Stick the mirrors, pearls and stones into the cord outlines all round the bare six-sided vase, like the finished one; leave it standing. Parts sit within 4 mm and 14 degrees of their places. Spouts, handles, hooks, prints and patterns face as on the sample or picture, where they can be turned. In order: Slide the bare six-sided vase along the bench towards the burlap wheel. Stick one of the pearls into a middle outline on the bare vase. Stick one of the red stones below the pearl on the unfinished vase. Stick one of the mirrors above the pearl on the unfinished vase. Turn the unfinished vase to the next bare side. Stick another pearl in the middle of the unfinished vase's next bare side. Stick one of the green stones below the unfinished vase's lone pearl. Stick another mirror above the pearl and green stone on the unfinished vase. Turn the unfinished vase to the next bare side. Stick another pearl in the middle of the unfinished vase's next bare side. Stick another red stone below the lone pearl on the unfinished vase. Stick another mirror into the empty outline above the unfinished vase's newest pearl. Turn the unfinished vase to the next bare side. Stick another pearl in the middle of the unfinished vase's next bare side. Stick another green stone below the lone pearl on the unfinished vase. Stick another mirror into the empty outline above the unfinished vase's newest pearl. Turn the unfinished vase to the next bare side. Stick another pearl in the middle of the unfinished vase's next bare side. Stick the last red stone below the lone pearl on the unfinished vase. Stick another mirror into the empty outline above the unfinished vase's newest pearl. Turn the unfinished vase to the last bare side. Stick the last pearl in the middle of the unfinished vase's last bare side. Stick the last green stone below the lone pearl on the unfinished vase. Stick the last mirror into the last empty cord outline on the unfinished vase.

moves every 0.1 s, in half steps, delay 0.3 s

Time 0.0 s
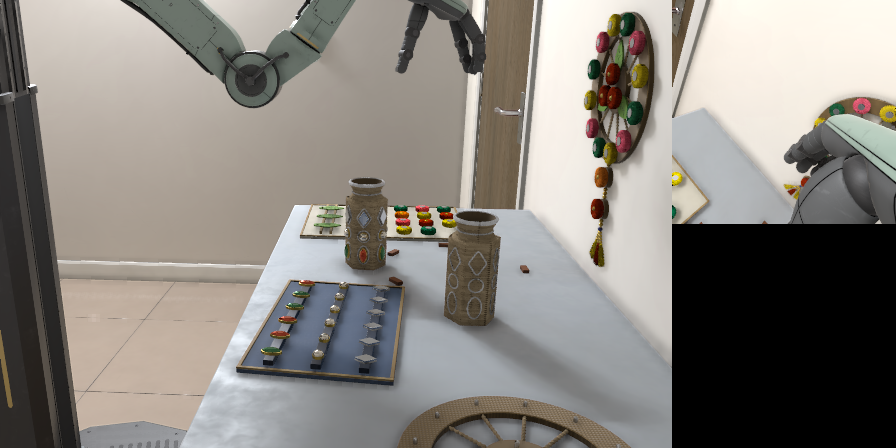C517 R550511557500600500598500520115t519487648i527625649m505626650r484626645e464518547

hold
B500500497
B500500488
B500500476
R501500496 B500500464
B500500455
R499500496 B500500448
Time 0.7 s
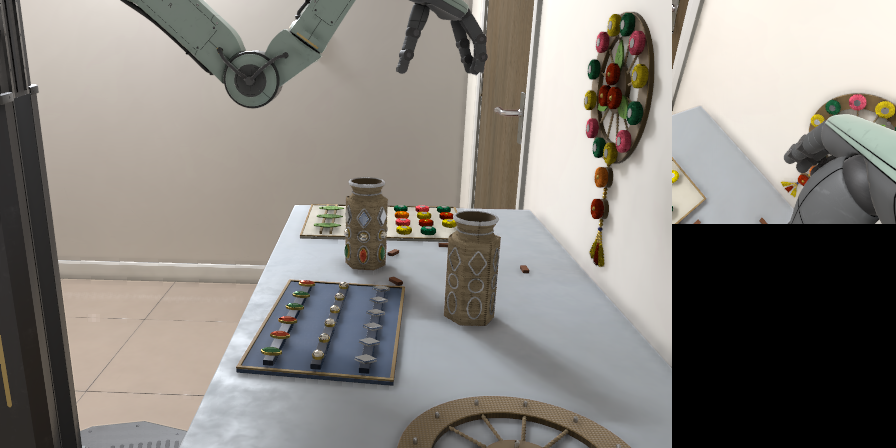C517 R550511551500600500599500517115t519487648i527625649m505626650r484626645e464518544

B500500443
B500500440
B500500440
B500500443
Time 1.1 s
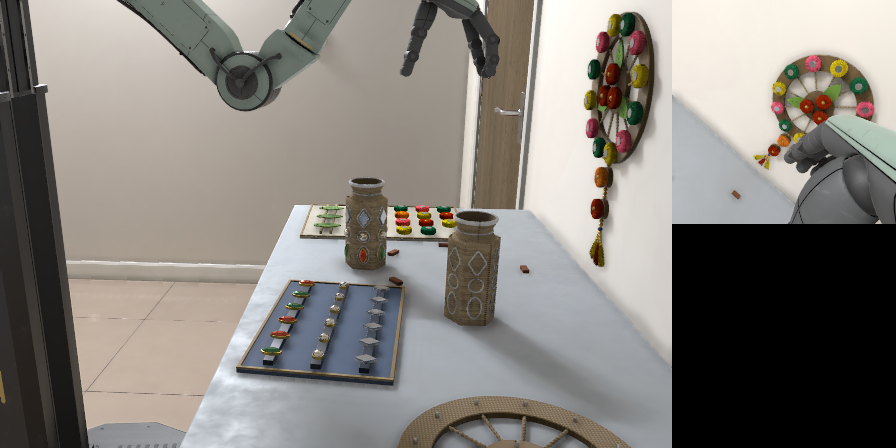C517 R549511519500600500600500499115t519487648i527625649m505626650r484626645e463518529

B500500448
B500500455
B500500463
B500500473
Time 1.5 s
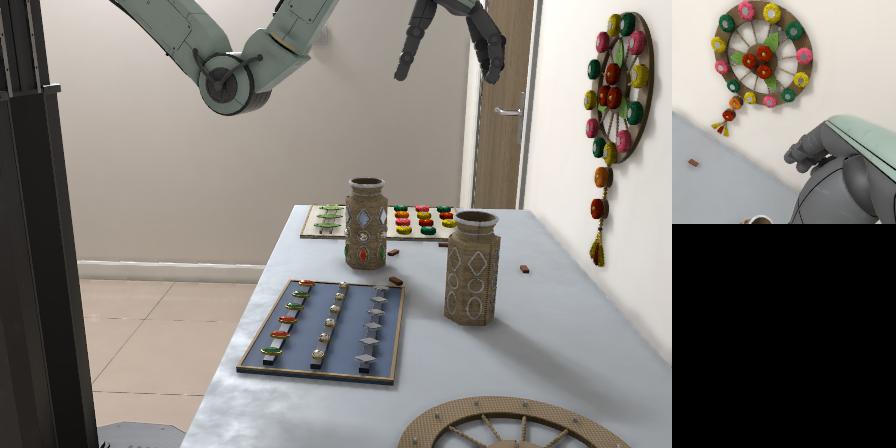C517 R543511492500600500599500484115t519487648i527625649m505626650r484626645e459518514

R502500502 B500500486
R501500504
hold
hold
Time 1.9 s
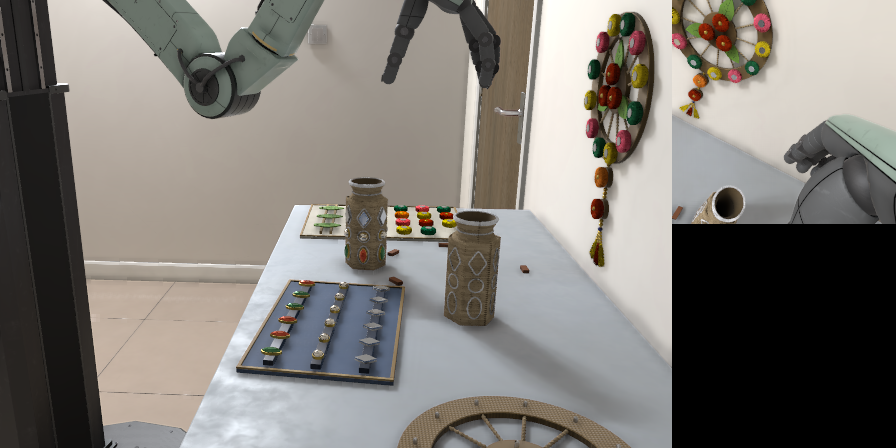C517 R538511477500600500597500475115t519487648i527625649m505626650r484626645e456518506

hold
hold
R500500500
R502500502 B500500499
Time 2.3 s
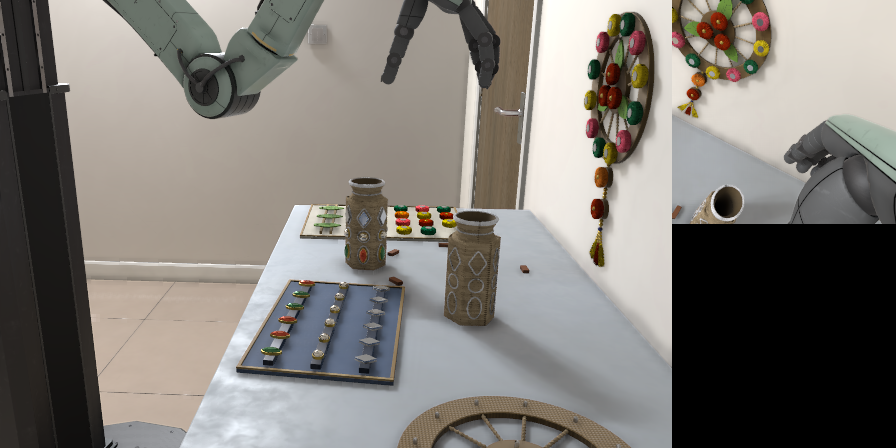C517 R538511478500600500597500476115t519487648i527625649m505626650r484626645e456518507

R501500506
B500500497
R501500504500498500500 B500500495
R501500504 B500500494
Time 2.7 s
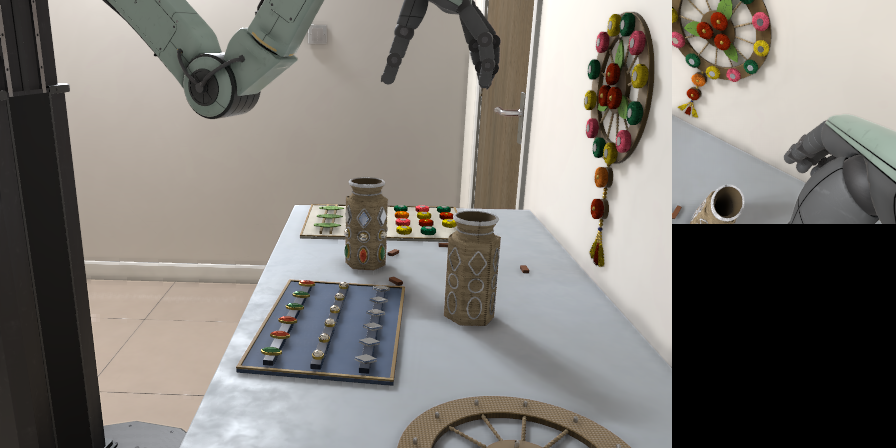C517 R538511479500600500597500475115t519487648i527625649m505626650r484626645e456518507

R503500507 B501500493
R504500513500498500500 B501500492
R505500515 B500500491
R507500518500496500500 B500500490
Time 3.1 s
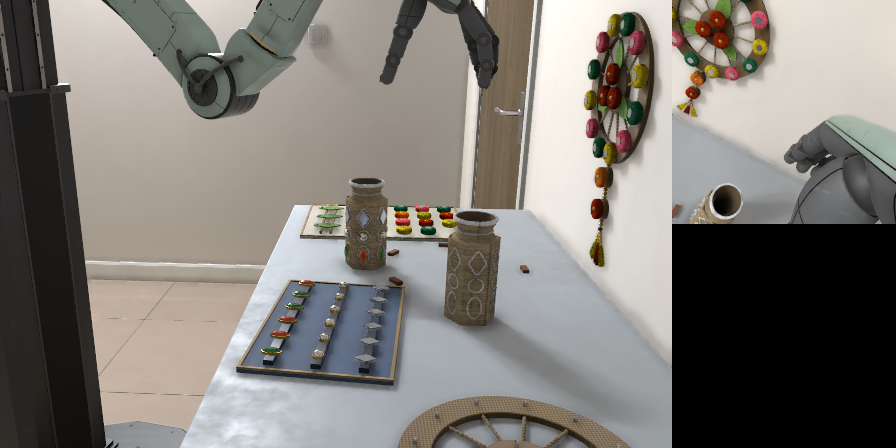C517 R537511477500600500597500475115t519487648i527625649m505626650r484626645e456518506

R506498522 B501500489
R507498524500496500500 B501500488
R509502524500496500500 B501500487
R509502526500496500500 B501500486
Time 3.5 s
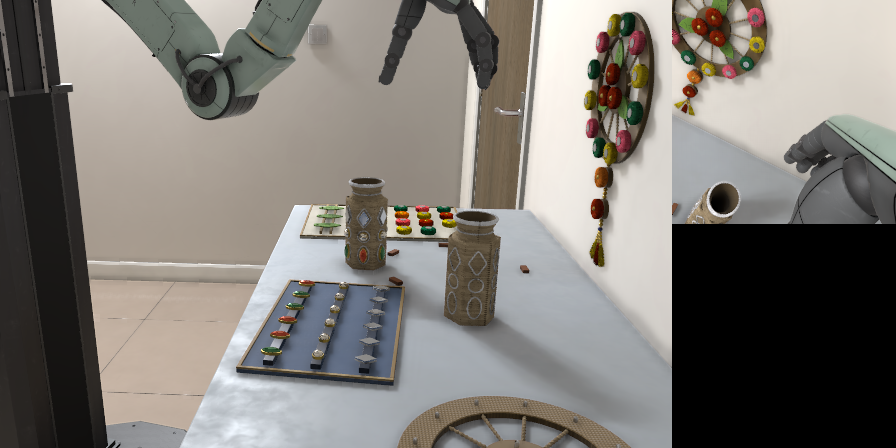C517 R537511476500600500597500474115t519487648i527625649m505626650r484626645e456518505

R510500531500494500500 B501500485
R510498533500494500500 B500500484
R512498533500494500500 B501500483
R513500537500494500500 B501500482
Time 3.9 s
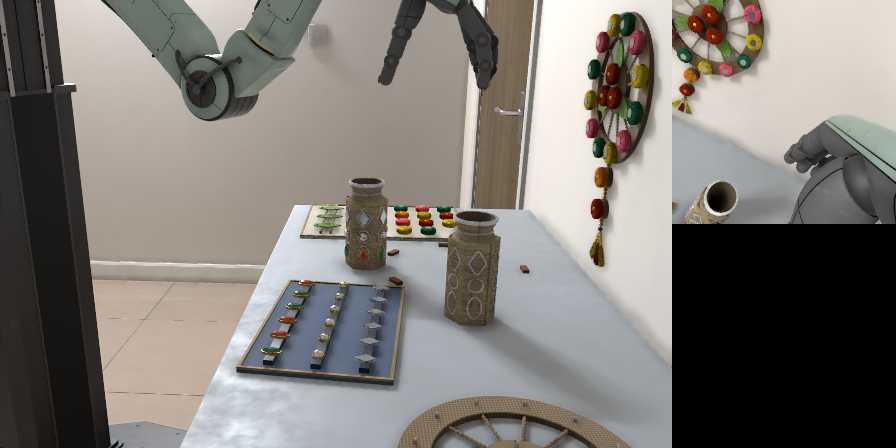C517 R537511475500600500596500474115t519487648i527625649m505626650r484626645e455518504

R515500538502494500500 B501500482
R514500542502492500500 B501500481
R514498544500492500500 B501500480
R514500544500492500500 B501500479
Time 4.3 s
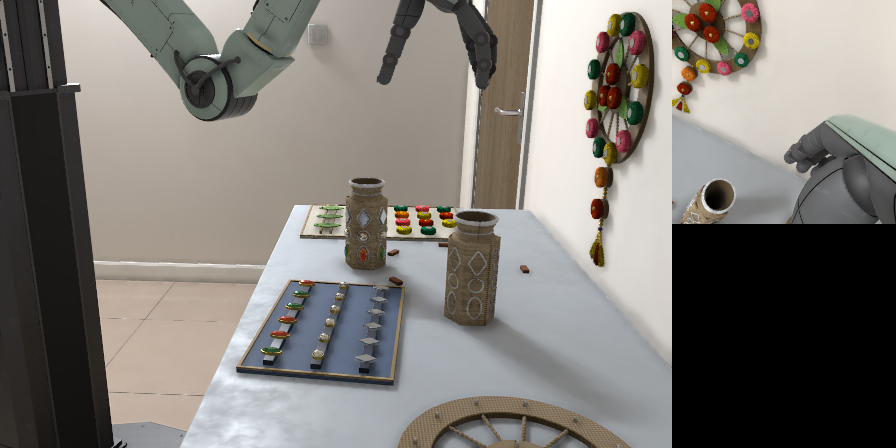C517 R536511474500600500596500473115t519487648i527625649m505626650r484626645e455518503

R516500544500492500500 B501500479
R517500548500492500500 B501500478
R517500548500492498500 B501500477
R518500551500492498500 B502500477
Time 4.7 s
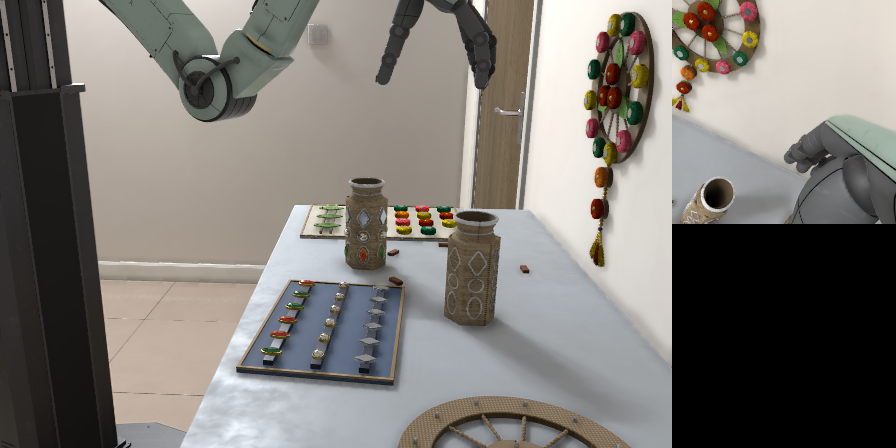C517 R536511473500600500596500472115t519487648i527625649m505626650r484626645e455519502

R518500551500492500500 B502500477
R520500553502490500500 B501500476
R520500553502490500500 B501500476
R518500555500492500500 B501500476
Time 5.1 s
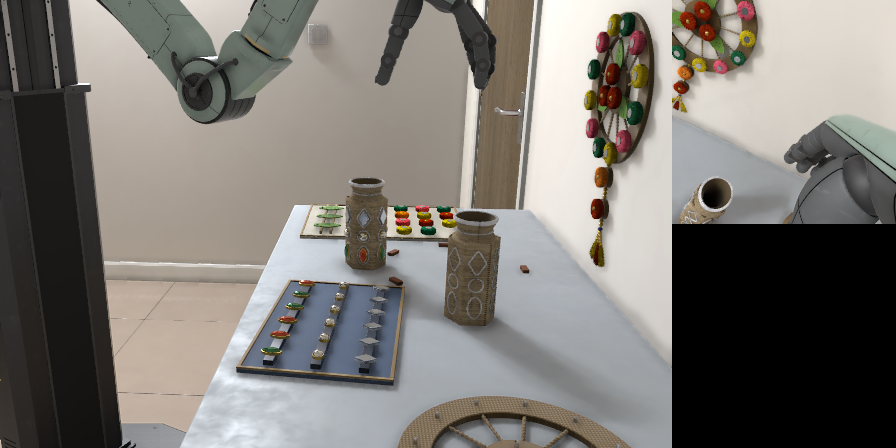C517 R535511472500600499596500472115t519487648i527625649m505626650r484626645e455519501

R519500557500490500500 B501500476
R519500557500490500500 B501500475
R520498555500490500500 B502500475
R522500555500490500500 B502500475
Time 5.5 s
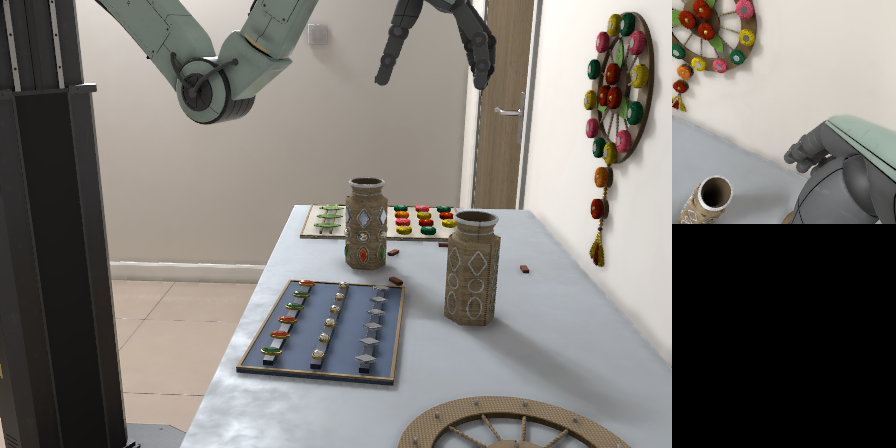C517 R535511472500600500596500472115t519487648i527625649m505626650r484626645e455519500

R522500555500490500500 B501500476
R521500557502490500500 B501500476
R519498559502490498500 B501500476
R519498557500490498500 B502500476
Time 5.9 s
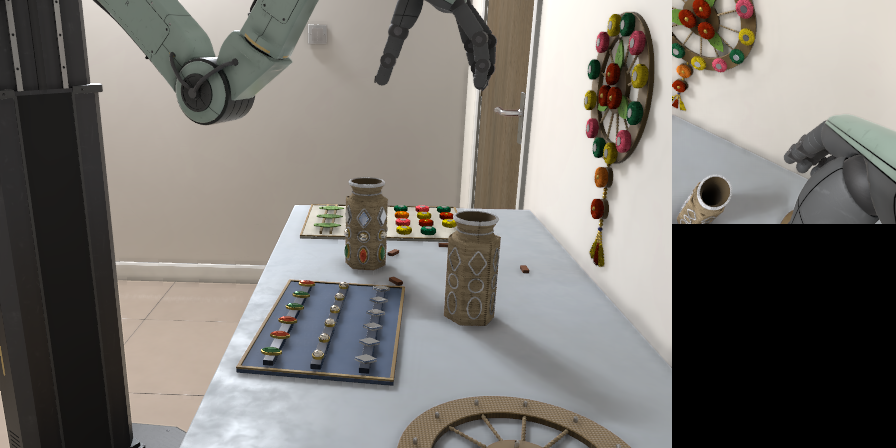C517 R535511471500600499596500472115t519487648i527625649m505626650r484626645e455519500

R520500553500490500500 B502500476
R522502553500490500500 B501500476
R522502555500492500500 B501500477
R518498555500492500500 B501500478
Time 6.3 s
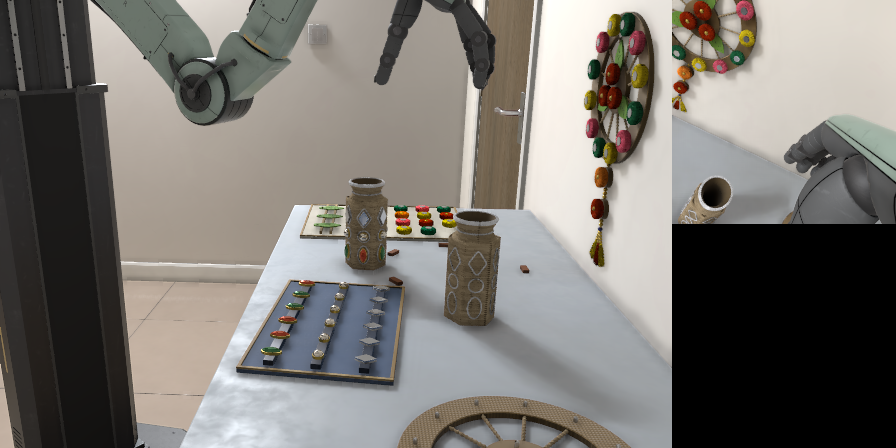C517 R535511472500600500596500472115t519487648i527625649m505626650r484626645e454519499

R518498553500490500500 B501500478
R518500551502490500500 B501500479
R518500551502492500500 B501500479
R519500549500492500500 B501500480
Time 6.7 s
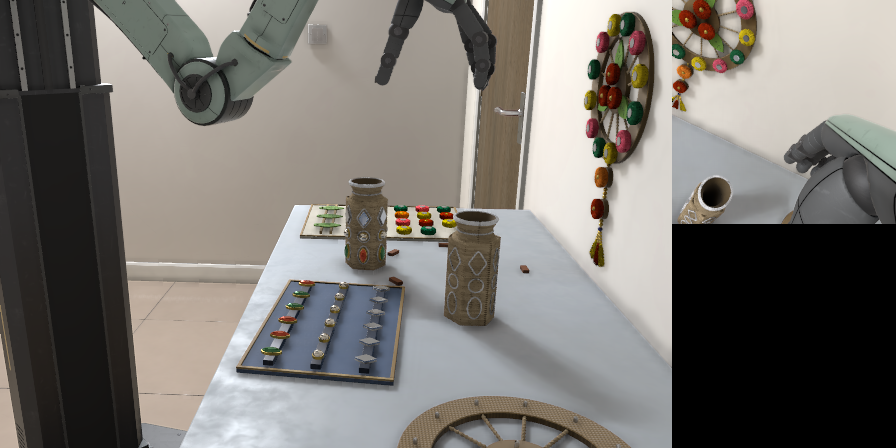C517 R535511472500600499596500472115t519487648i527625649m505626650r484626645e454519498

R517500548500492500500 B501500481
R515500546500492498500 B501500482
R516500544500492498500 B501500482
R516500542500492500500 B501500483
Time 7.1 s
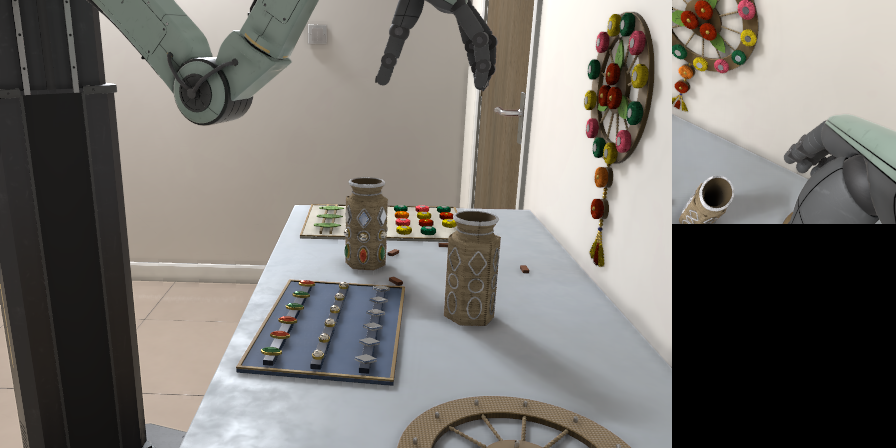C517 R536511473500600500596500472115t519487648i527625649m505626650r484626645e454519498

R515500540500494500500 B501500484
R515500540502494500500 B501500485
R513500537502492500500 B501500486
R513498535500492500500 B501500487
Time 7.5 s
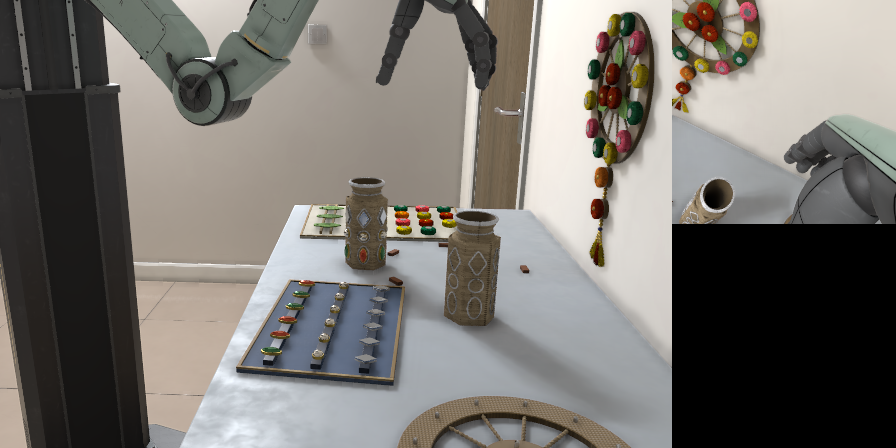C517 R536511473500600500596500472115t519487648i527625649m505626650r484626645e454519498

R512500533 B501500488
R511500529500496500500 B500500489
R509500528500494500500 B500500491
R509498526 B501500492
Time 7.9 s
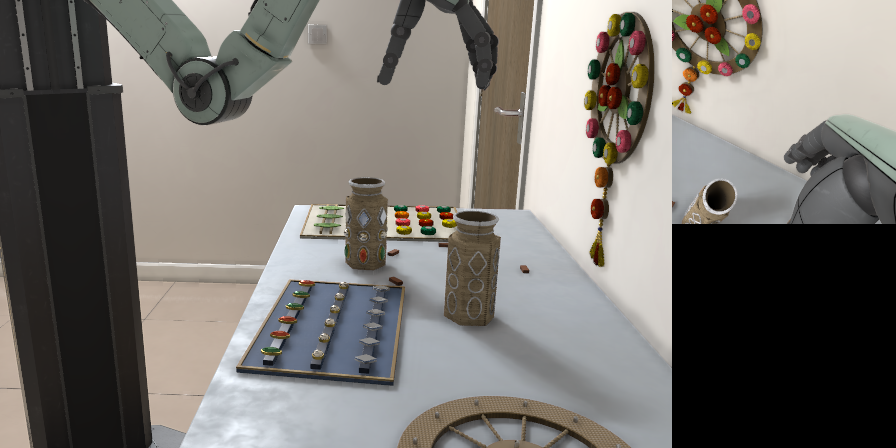C517 R536511474500600500596500473115t519487648i527625649m505626650r484626645e454519498

R507500524500496500500 B501500493
R507500518500496500500 B500500493
R506500513 B500500495
R506498513500498500500 B500500496
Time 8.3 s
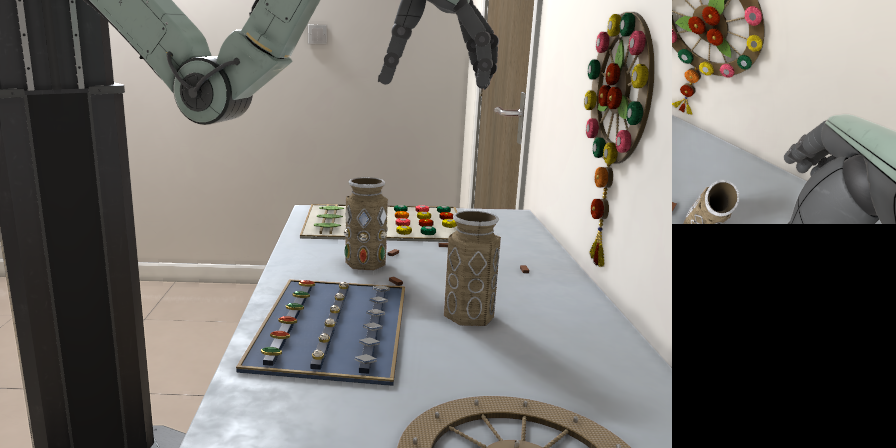C517 R537511476500600500596500474115t519487648i527625649m505626650r484626645e454519499

R506500513500496500500
R504500511 B500500498
R503500507
R501500504
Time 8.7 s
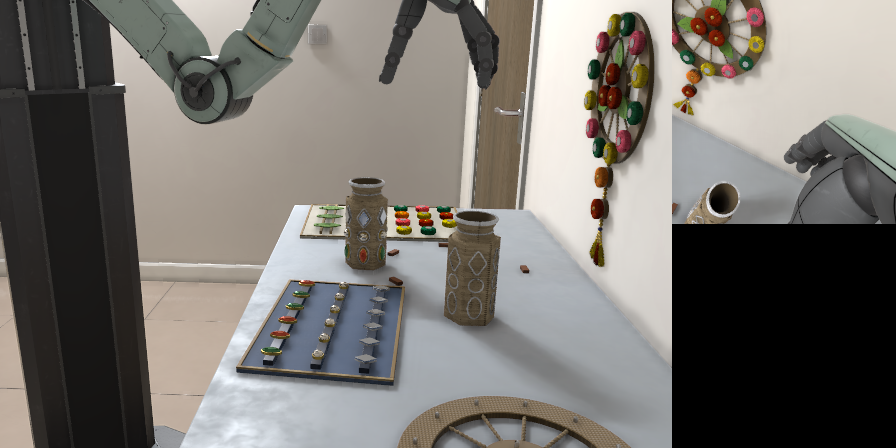C517 R537511477500600500597500475115t519487648i527625649m505626650r484626645e454519499

R501500504
hold
R500500502
hold
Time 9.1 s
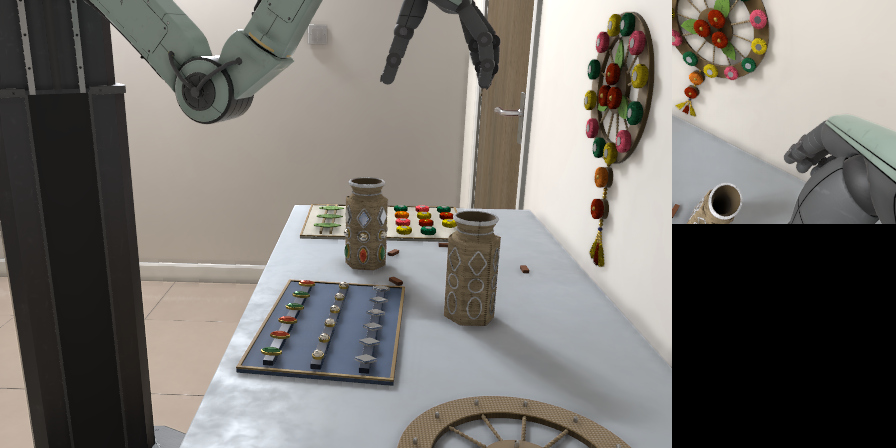C517 R538511478500600500597500475115t519487648i527625649m505626650r484626645e454519500

hold
hold
R500508500e500508500
R500522500e500522500
R500538500e498536500
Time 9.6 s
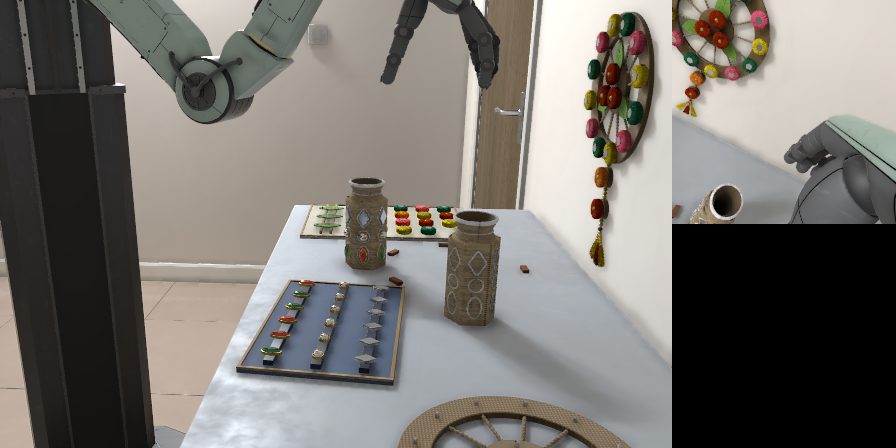C517 R538511478500600500597500475115t519487648i527625649m505626650r484626645e454519500

R500548500e496544501
R500550500e496546501
R500544500e498544500
R500540500e500542500
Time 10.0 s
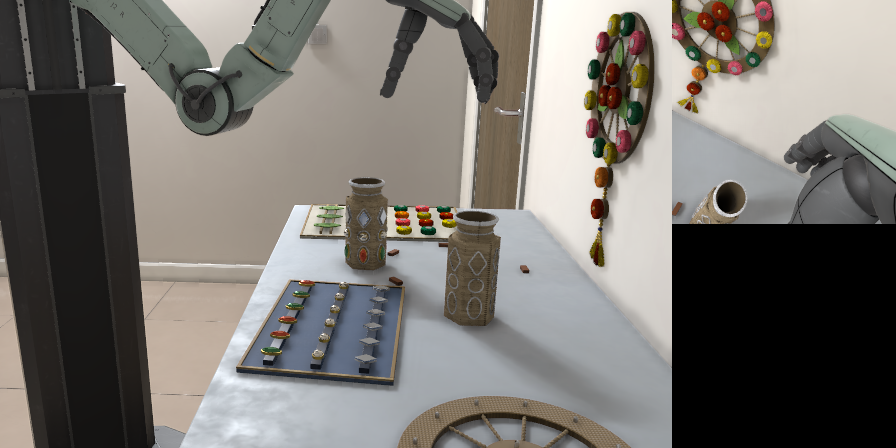C517 R538519478500600500597500475115t519487648i527625649m505626650r484626645e454526500

R500538500e500540500
R500536500e502538500
R500526500e507534497
R498512500
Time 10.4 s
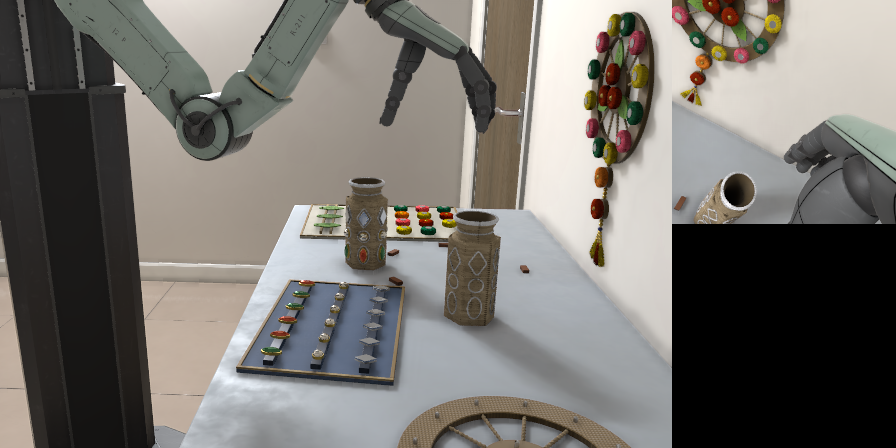C517 R538530478500600500597500475115t519487648i527625649m505626650r484626645e453535500

hold
R500498500
hold
hold
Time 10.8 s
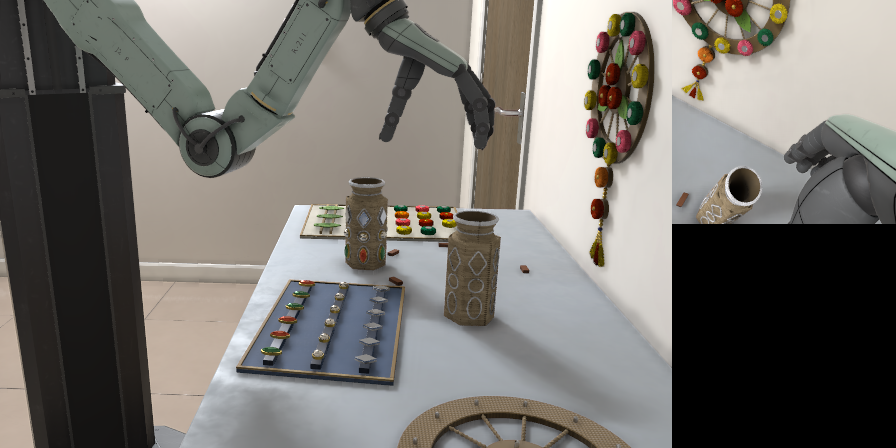C517 R538532478500600500597500475115t519487648i527625649m505626650r484626645e454540500

R510516500500504500500
R522532502500510500500
R538554505500518500500
R551572508500526500500
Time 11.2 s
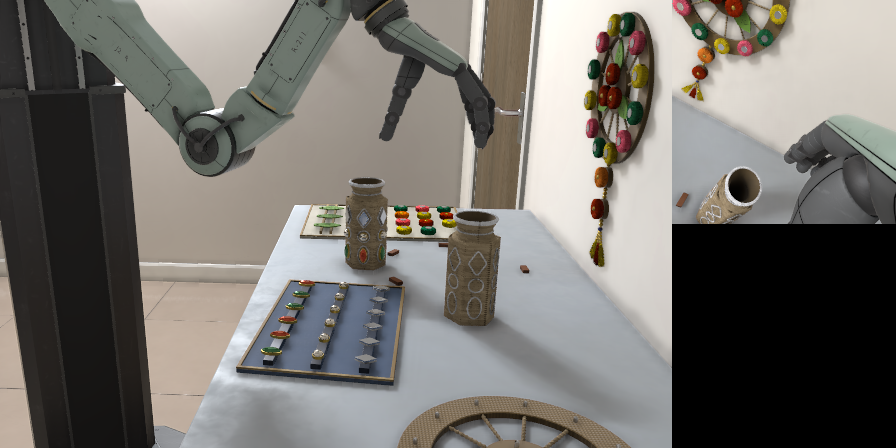C517 R539534478500600500596500474115t519487648i527625649m505626650r484626645e454540500

R557580509500528500500
R555578509498526498500
R544560507498520498500
R528540504498514498500
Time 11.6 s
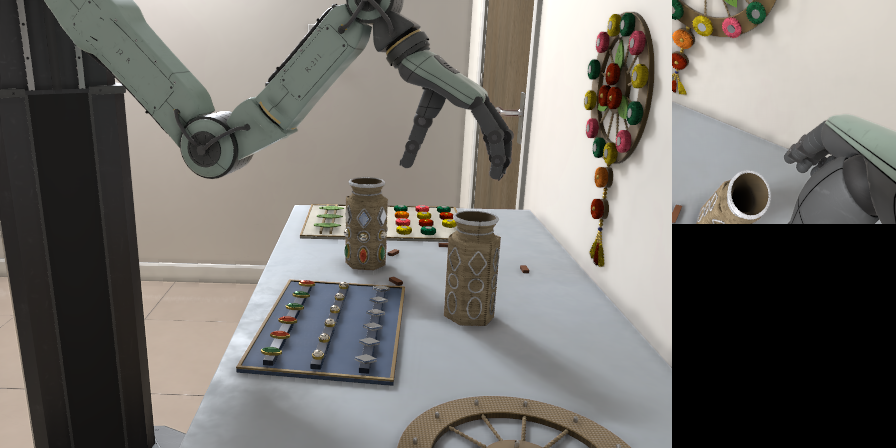C517 R549548479499600501590501457115t519487648i527625649m505626650r484626645e454542505

R514518503498508498500
hold
hold
hold
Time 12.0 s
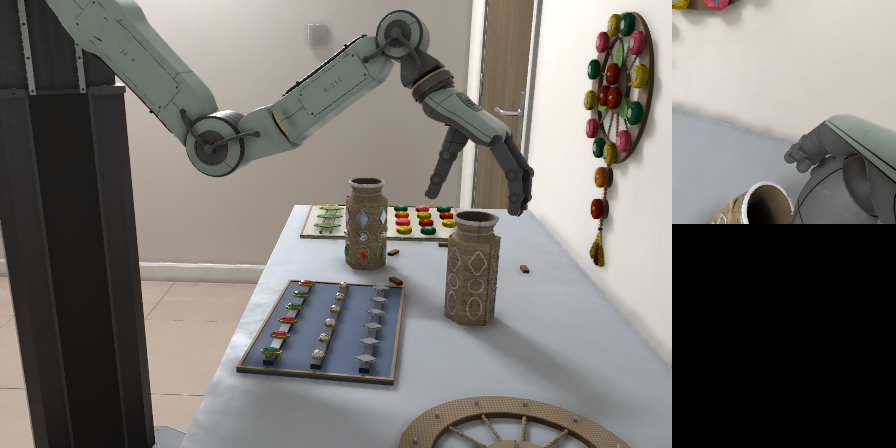C517 R556557480499600500585501447115t519487648i527625649m505626650r484626645e455542509

hold
R500512498t500502501i500498501m500498500r500498500
R501526496t500505501i500495501m500495500r500495500
R501534496500498500500t500508501i500492501m500492500r500492500
